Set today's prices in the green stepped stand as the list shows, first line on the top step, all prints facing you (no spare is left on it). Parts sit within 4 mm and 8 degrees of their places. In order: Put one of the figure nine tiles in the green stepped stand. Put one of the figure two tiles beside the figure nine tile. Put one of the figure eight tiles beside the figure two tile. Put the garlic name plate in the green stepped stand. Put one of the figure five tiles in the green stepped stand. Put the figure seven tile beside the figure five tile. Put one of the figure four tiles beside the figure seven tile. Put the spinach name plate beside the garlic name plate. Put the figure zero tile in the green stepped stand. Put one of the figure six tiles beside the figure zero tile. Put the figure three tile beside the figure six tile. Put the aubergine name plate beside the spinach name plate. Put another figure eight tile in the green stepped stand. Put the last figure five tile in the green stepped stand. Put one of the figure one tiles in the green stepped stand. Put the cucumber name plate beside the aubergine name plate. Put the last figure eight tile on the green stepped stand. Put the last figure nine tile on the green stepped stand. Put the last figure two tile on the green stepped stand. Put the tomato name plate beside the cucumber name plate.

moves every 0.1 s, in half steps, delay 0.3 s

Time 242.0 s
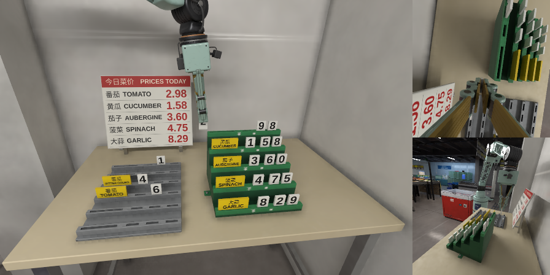C524 R499559425512599501512500401005e397442354

R601482480
R589492483
R575502486
R550514491
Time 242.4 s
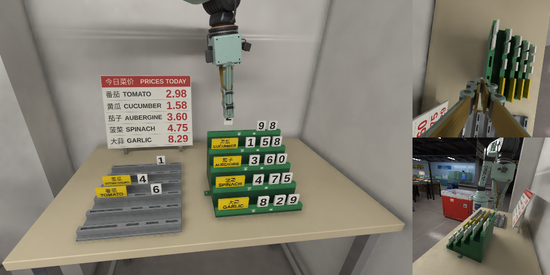C524 R521553421512599501512500401005e411456354

R527522494
R509514500
R503506501
hold
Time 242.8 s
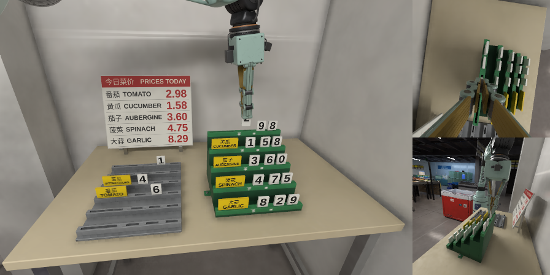C524 R534554418513599502512500401005e423470355

hold
hold
R500506500
R500510500
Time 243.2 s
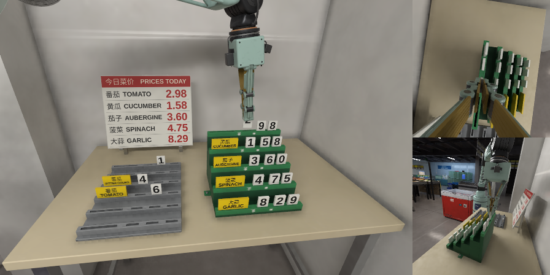C524 R535555418514599501512500401005e423470355

R500512500
R500510500
R500512500
R500512500
R500512500
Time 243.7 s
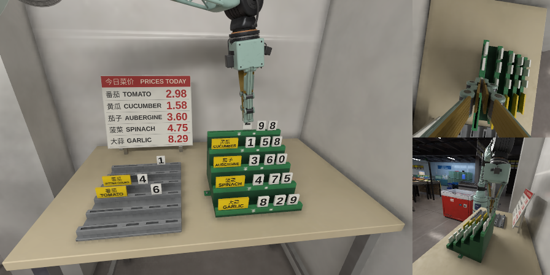C524 R535557418514599501512500401005e423470355

R500510500
R500510500
R500510500
R500508500
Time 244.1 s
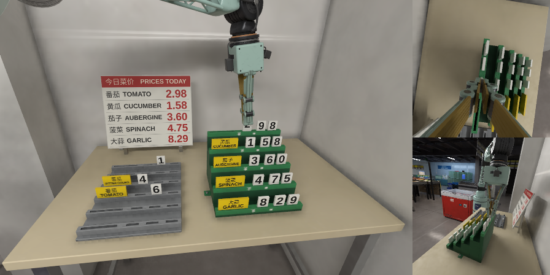C524 R535559418514599501512500401005e423471355

R500504500500500500516
hold
hold
hold
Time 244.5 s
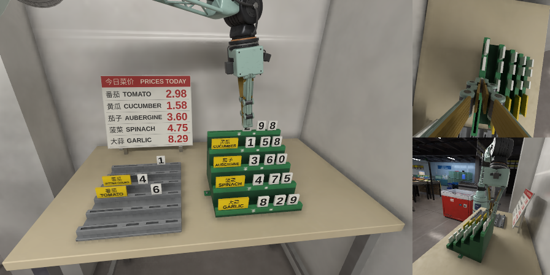C524 R535561418514599501512500401005e423471355

R500500500
hold
hold
R500480500
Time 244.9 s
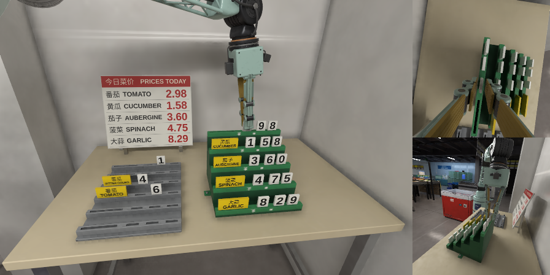C524 R535562418514599501512500401022e423471355

R494460497
R470450487
R444458478499500503500
R425480473
R416510469499500503500
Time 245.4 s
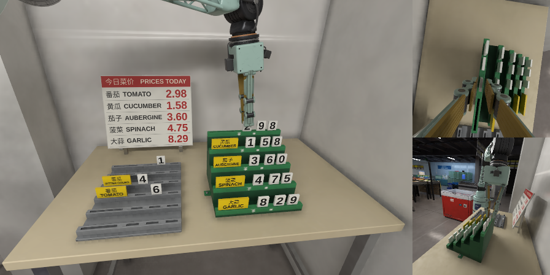C524 R535558418514599501511500401022e423469355

R410526465
R406528463498500505500
R405528461
R406530463499500507500
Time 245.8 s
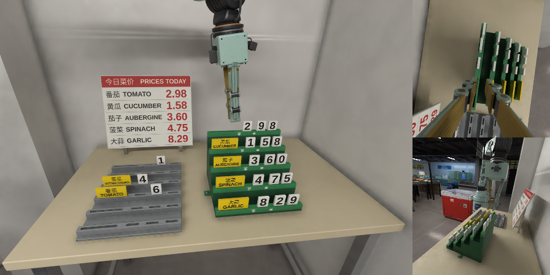C524 R520554413514599502512500401022e410450349

R404530464
R405530466498500508500
R405530466
R407530465498500508500
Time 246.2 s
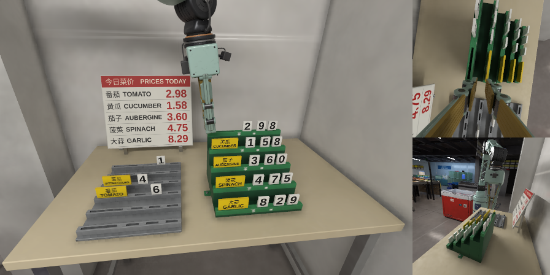C524 R499561404513599502512500401022e397434342

R406530463498500508500
R409532464498500508500
R407532465498500508500
R407532465
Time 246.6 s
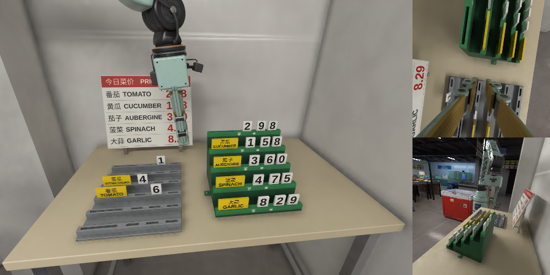C524 R478568396511599502512500401022e385424337

R407530465499500507500
R406530463
R406532463497500506500
R407534465497500506500
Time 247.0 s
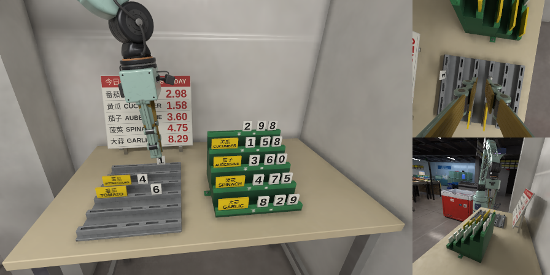C524 R457576388508600501512500401022e376417333

R418546468
R430558473499500507500
R454566482
R477562492
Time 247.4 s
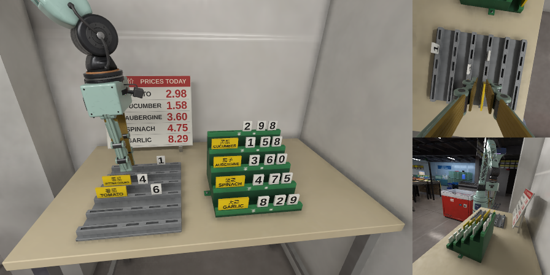C524 R436583380507600501512500401022e367412330

R492550498
R497534499
R499516498
R500506500
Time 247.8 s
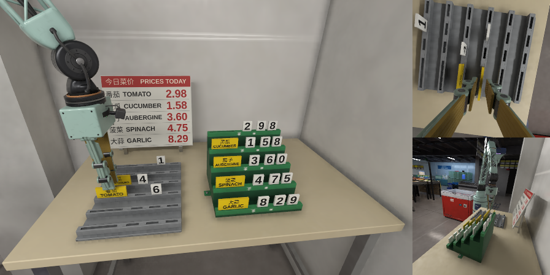C524 R426596376504600501512500401022e370414333

hold
hold
R500500500500500500478
hold
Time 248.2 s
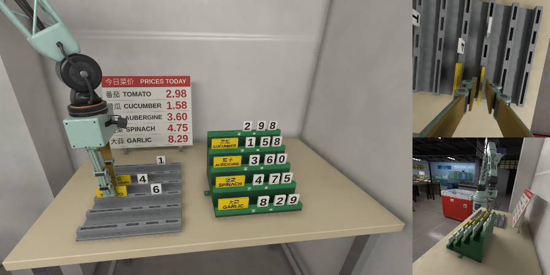C524 R425601376503600501512500401022e373417336

hold
hold
R500498500
R500482500
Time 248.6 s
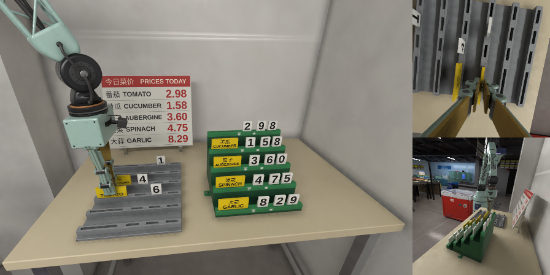C524 R425601376503600501512500401005e373417336

R500462500
R503434501
R506412503
R524404510
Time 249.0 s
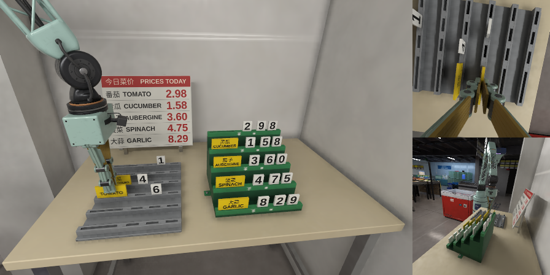C524 R425598376503600501512500401005e372416335

R546412520
R571432534
R587452541
R598466544
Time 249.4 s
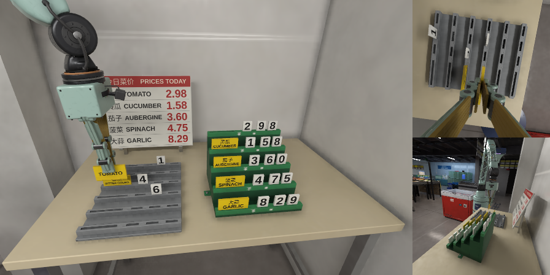C524 R429579377504600501512501401005e363409327

R600468545
R600470545
R599472543
R599472543
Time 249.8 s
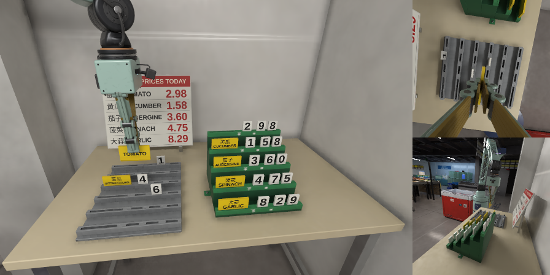C524 R447568386502600500512500401005e369412329

R600472545
R601470547
R600470545
R600472545
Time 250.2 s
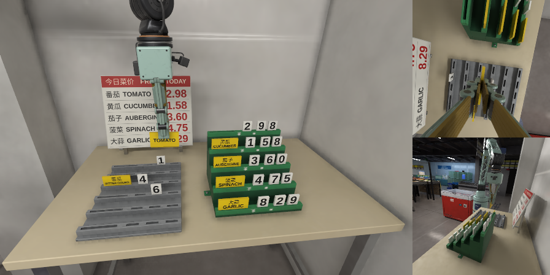C524 R469561395502600500512500401005e380420335

R600474545
R599474543
R597478542
R583494539
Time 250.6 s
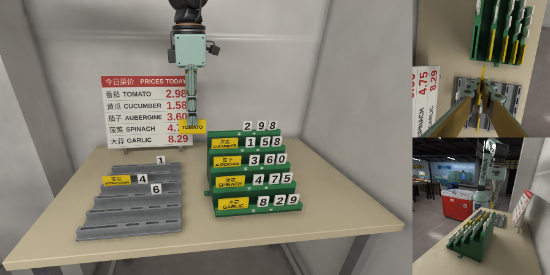C524 R490554405502600500512500401005e394432342

R569514533
R543526520
R521530509
R506520503
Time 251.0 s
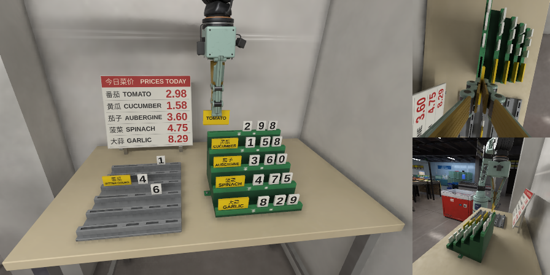C524 R509550414502600500512500401005e408448349

hold
hold
hold
hold
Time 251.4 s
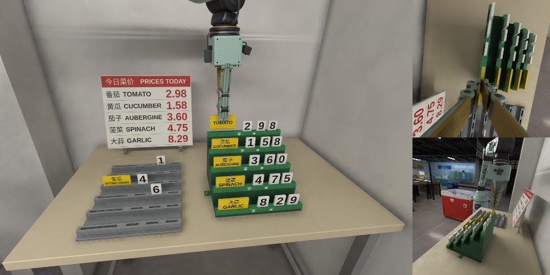C524 R513555416503600500512500401005e413455352

R502506499
R500510500
R500512500
R500510500
R500510500
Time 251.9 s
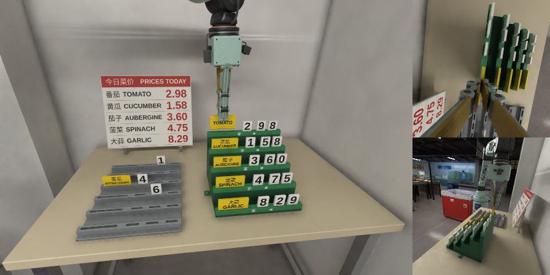C524 R513555416503600501512500401005e412454351

R500512500
R500512500
R500510500
R500510500
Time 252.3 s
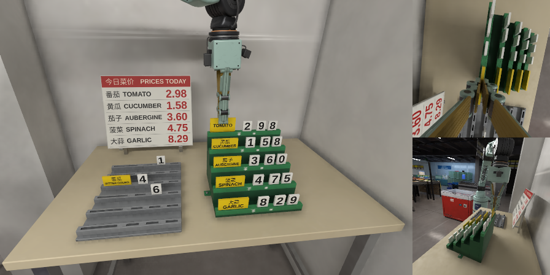C524 R513558416503600501512500401005e413455352

R500510500
R500508500
R500504500500500500516
hold
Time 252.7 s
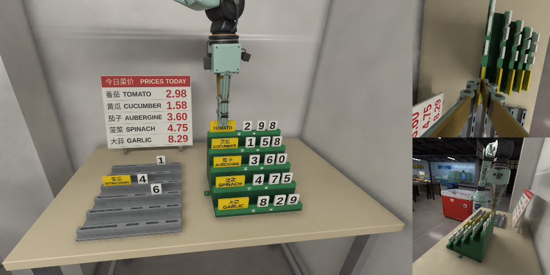C524 R513560416503600501512500401005e413455352

hold
hold
hold
hold
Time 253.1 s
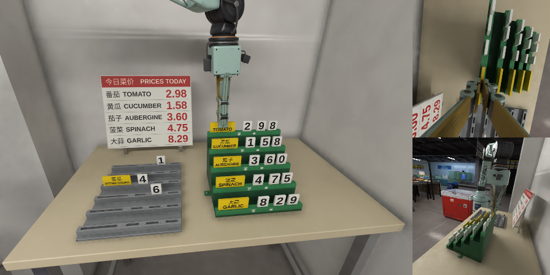C524 R513561416503600500512500401005e413455352

hold
hold
R500482500
R497462499500500500538
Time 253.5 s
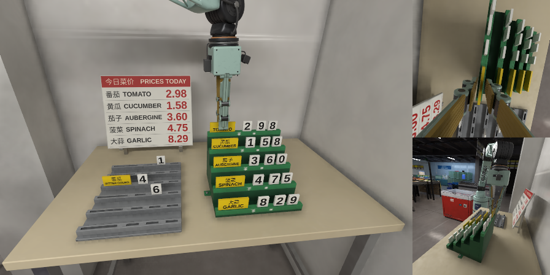C524 R513561416503600500512500401022e413456352

R483440498
R466430496
R441434492
R422446491
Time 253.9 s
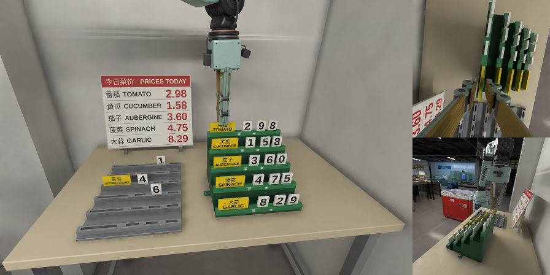C524 R513556416503600501512500401022e412455351

R413458491
R415466490
R424474492
R439480493
